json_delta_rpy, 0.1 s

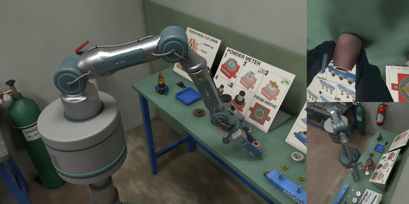R 568 -506 34, 49 -47 -73, 69 72 0, 43. Camera -317 -992 1006, 48 65 -59, 76 -64 -11

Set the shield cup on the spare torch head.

{"arm": {"position": {"x": -5.1, "y": 0.8, "z": 18.2}, "grip": 0.37}}
